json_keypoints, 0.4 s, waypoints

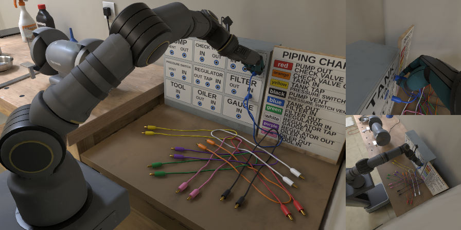R 657 -172 239, 60 -7 -79, -12 -99 0, 0, tips 12 32 103, 13 52 105, 5 38 53. Base. Camera -119 -434 550, 69 51 -51, 59 -81 -1
{"arm": {"points": [584.5, -164.0, 334.0, 658.0, -162.2, 238.7, 655.7, -182.0, 238.6], "thumb": [11.8, 32.3, 102.7], "index": [12.9, 51.8, 104.9], "middle": [5.4, 37.6, 52.8]}, "base": [0.0, 0.0, 0.000]}

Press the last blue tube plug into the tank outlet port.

{"arm": {"points": [590.5, -162.2, 332.5, 664.9, -160.3, 237.9, 662.6, -180.2, 237.8], "thumb": [15.8, 53.3, 92.7], "index": [17.9, 27.3, 93.4], "middle": [5.4, 37.7, 52.8]}, "base": [0.3, 0.1, 0.000]}
